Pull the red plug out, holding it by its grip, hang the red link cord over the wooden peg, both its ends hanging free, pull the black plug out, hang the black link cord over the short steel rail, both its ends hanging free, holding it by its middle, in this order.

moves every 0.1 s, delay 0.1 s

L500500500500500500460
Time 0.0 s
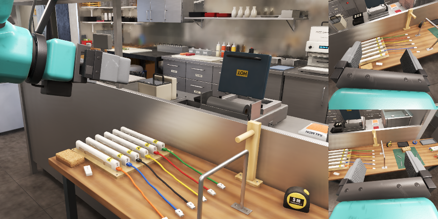C517 R479524374576526559564484424094 L416535459581527552544532416094

L505498499500502500460
L514495497500505499460
L526491495501510498460
L536486492501514497460
L543483491501516497461
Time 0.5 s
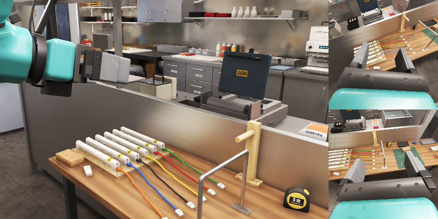C517 R479524374576526559564484424094 L426531457588524541532532411056

L544483491502517496500
L544484492502518495500
L545484492502518495500
L544484493502518495500
L543485495502517494500
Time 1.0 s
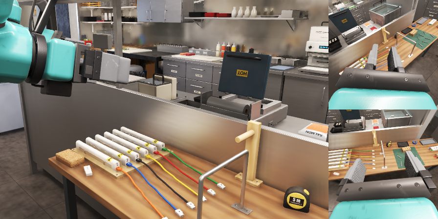C517 R479524374576526559564484424094 L451522452598516510504534406026

L542488499503517494500
L543493502503518495500
L540500505503518497500
L538508508503517498500
L537516512502517501500
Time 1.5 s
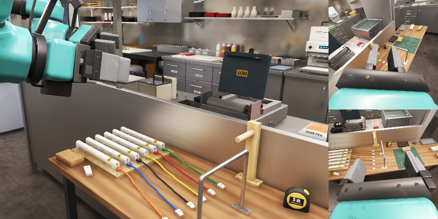C517 R479524374576526559564484424094 L473521454597510478476539411026

L535523516502517504500
L531530520502516506500
L527536522502514508500
L523540525502512510500
L520541526502510511500
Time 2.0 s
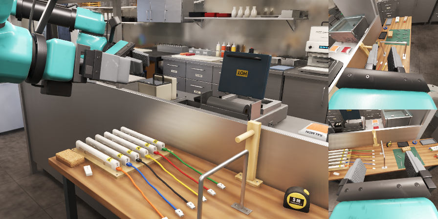C517 R479524374576526559564484424094 L490538465585523452447536423026

L516541527503508511500
L513542527503506512500
L511543529502505512500
L509542529503504512500
L508544530503502513500
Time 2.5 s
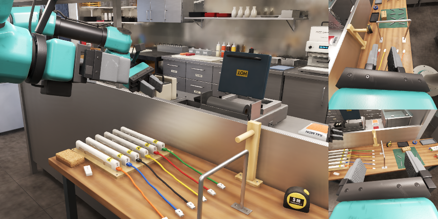C517 R479524374576526559564484424094 L496561480571543444431526433026

L507544530503501513500
L505544532503501512500
L503542531504500512500
L502543532504499512500
L502543532504498512500
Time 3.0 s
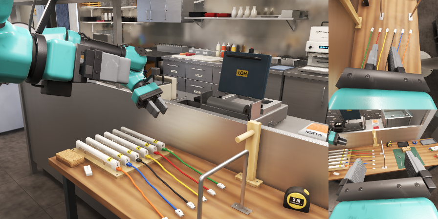C517 R479524374576526559564484424094 L499585498557562446425512435026

L501543532505497511500
L499543532505497510500
L499543532505496510500
L498543533505496510500
L499542530505496510500
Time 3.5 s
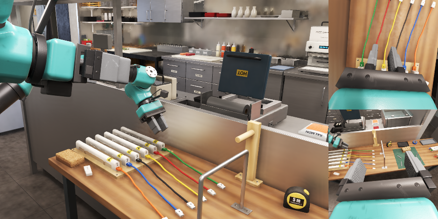C517 R479524374576526559564484424094 L498609516546577455428503431026

L499541526505496508500
L500535518504497506500
L501526508
L502516501
hold
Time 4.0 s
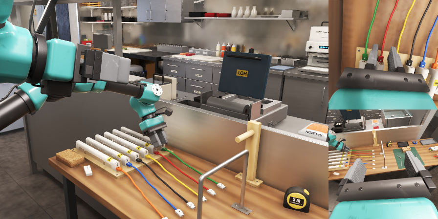C517 R479524374576526559564484424094 L498626524540583461430500428026

hold
L500501500
L500507499
L500514499
L500516499500501501500
L500515500
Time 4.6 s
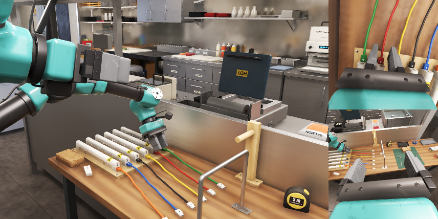C517 R479524374576526559564484424094 L498630523540583461430500428026

L500512501
L499510501
hold
hold
L500501500500500500481
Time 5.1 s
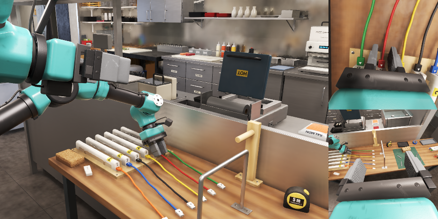C517 R479524374576526559564484424094 L498635524539583461430500429026

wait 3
L501501500
hold
hold
L503501498
L505500495
L509500491
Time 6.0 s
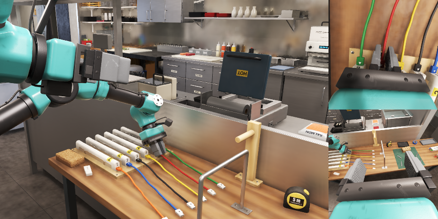C517 R479524374576526559564484425094 L498635524539583461430499429015

L512501488
R500500500 L512502489
L506504495
R500500500 L503502497
L501501499
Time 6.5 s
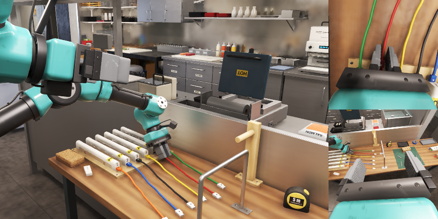C517 R479524374576526559564484424094 L502636519539583461430500429015

hold
hold
R500500500 L500500500500500500510
L500500500500500500509
hold
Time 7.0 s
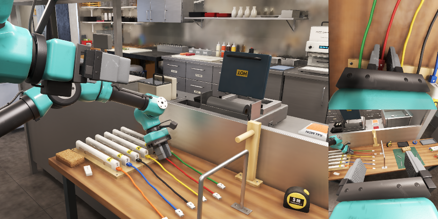C517 R479524374576526559564484424094 L503636519539583461430500429024

hold
L501498500
L503491497
L506484492
L515485480499503499500
L524491468499505499500
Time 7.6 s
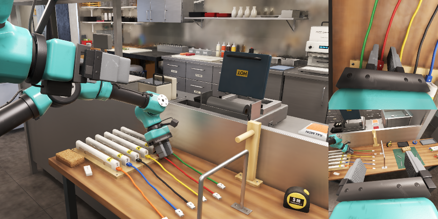C517 R479524374576526559564484424094 L505631517539583461429500429024

L530495459499506499500
L531497457498506498500
L530499458498506498500
L528499461498506498500
L521499469499505499500
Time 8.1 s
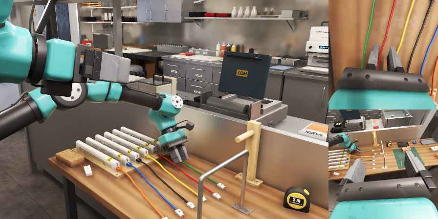C517 R479524374576526559564484424094 L521629494537581454422500438024

L514500480499503499500
L507499490
hold
L500500500500501500500
hold
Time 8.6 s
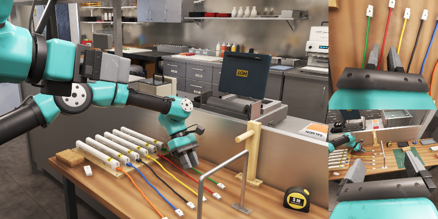C517 R479524374576526559564484424094 L526629487536580451419500441024

hold
L500506500
L499513499500501500500
L499516499
L500515500
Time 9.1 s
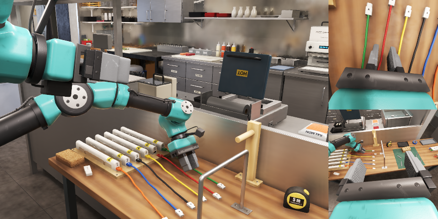C517 R479524374576526559564484424094 L526633486535580451418500442024

L500514500
L499510500
L499505500
L500502501
L500502500500501500476
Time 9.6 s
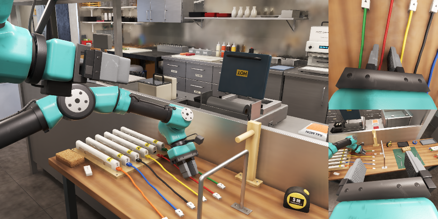C517 R479524374576526559564484424094 L526638486535580451418500442024

hold
hold
hold
L501502501
hold
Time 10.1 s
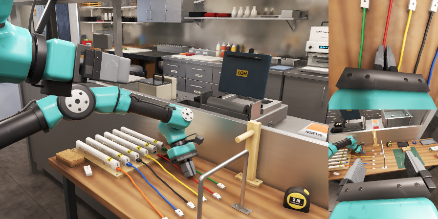C517 R479524374576526559564484424094 L525638486534580450418500443004

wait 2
L501501501
L501493501
L501482501501499500500
L502466501502498498500
L503456503503498497500
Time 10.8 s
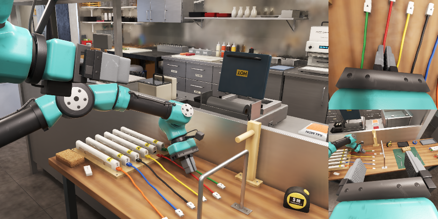C517 R479524374576526559564484424094 L526630487536580452419502442004

L504450504504498496500
L505448504505497495500
L506446506506496494500
L506447506506496494500
L506447505505497494500
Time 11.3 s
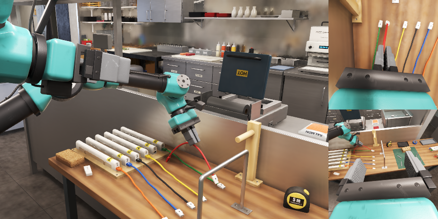C517 R479524374576526559564484424094 L529601490547580462423515438004

L505446506505497494500
L505447506506496494500
L506447505506496494500
L507447505506496494500
L508448503506496493500
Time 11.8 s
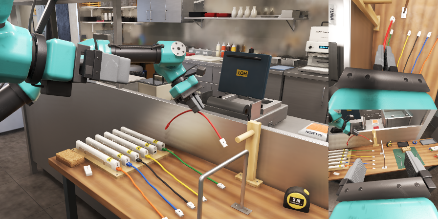C517 R479524374576526559564484424094 L532572493558578475430531435004

L516452497507495492500
L526459490509494491500
L537477480510494490500
L542493475509494490500
L544507471508495491500
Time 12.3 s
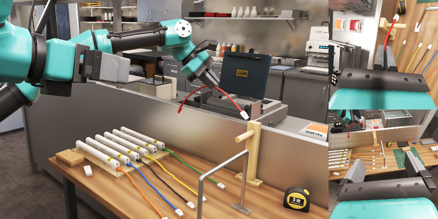C517 R479524374576526559564484424094 L548555485571570493444551435004

L541515471508495491500
L537525472507496493500
L534532473505497495500
L528538478503498497500
L522540481501499498500
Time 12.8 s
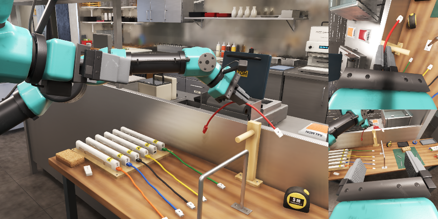C517 R479524374576526559564484424094 L567568471579562505454564438004

L515533487
L508521491
L504511496
L501503499
hold
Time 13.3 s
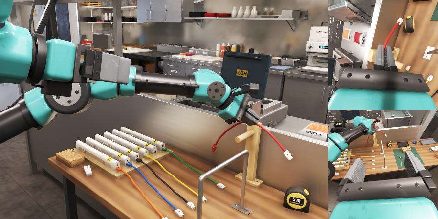C517 R479524374576526559564484424094 L571579467579561505455564438004

hold
hold
hold
hold
L501507500
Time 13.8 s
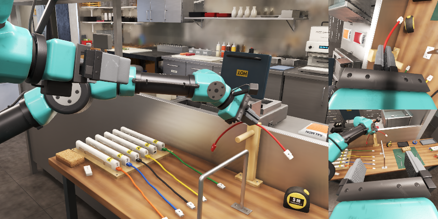C517 R479524374576526559564484424094 L571579467579561505455564438004

L501514499
L501519499501500501500
L500518499
L500516500
L500511500
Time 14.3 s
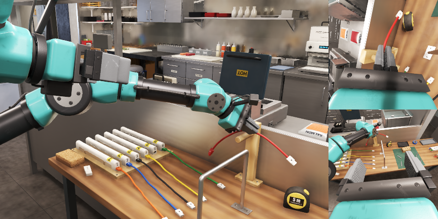C517 R479524374576526559564484424094 L572587466579561506454565439004

L500506500
L500502500500500500511
hold
hold
hold
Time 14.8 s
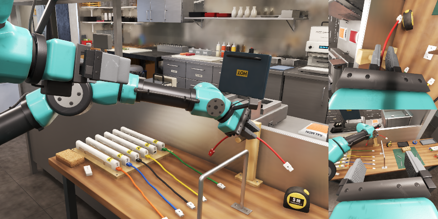C517 R479524374576526559564484424094 L572589466579561506454564439015

hold
hold
hold
hold
L497492496
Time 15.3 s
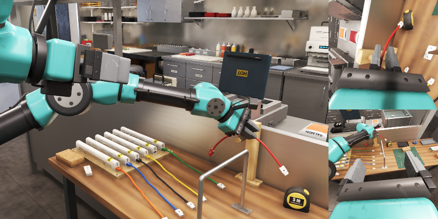C517 R479524374576526559564484424094 L572589466579561506454564439015

L493484491500500500511
L486474489499500501500
L479473493498501502500
L469488504496501504500
L461512516494501506500
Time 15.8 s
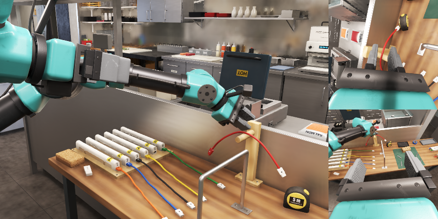C517 R479524374576526559564484425094 L562579464577564503452561437026

L457522523492502507500
L457523524492502507500
L457524523493502508500
L456524523493502508500
L457524523492502508500
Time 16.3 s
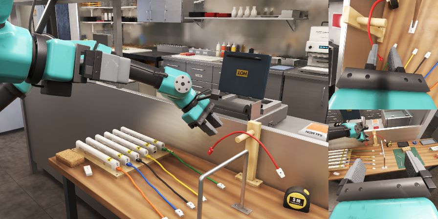C517 R479524374576526559564484425094 L538591476568573492443545431026

L458523524492502507500
L458523524493502507500
L458522523493502508500
L457523523492502508500
L457523523493502507500
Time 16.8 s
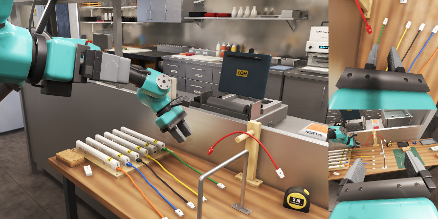C517 R479524374576526559564484425094 L515603489558579479436527428026

L457523523493502507500
L457522524492501508500
L457522524493501508500
L459522522493502507500
L461524521493502507500
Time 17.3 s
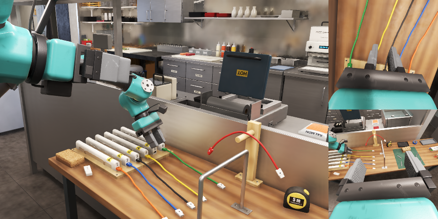C517 R479524374576526559564484425094 L491615501546582466432509428026

L466525518494502506500
L479523510496501504500
L492519503
L499511500
hold
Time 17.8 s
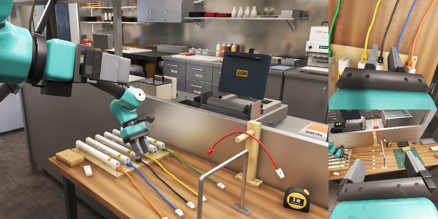C517 R479524374576526559564484424094 L481626506541582460430500428026

hold
hold
L501507500
L501514500501500501500
L500516499
L499513500
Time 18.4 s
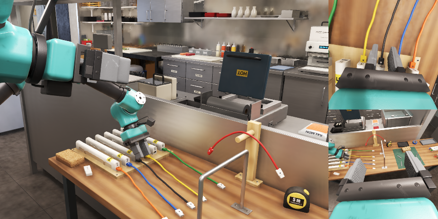C517 R479524374576526559564484424094 L482630506540583461430500428026

L499512501
L500510500
L500506500
hold
L499501500500501500481
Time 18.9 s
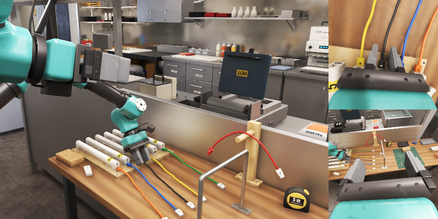C517 R479524374576526559564484424094 L481635506540583461430500428026

hold
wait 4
L501501501
L502501499
L505501496
L508501493
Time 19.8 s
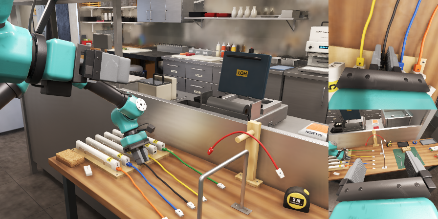C517 R479524374576526559564484425094 L481635506539583461430500429015

L512501489
R500500500 L512503489500500499500
L507505493
L503503498
R500500500
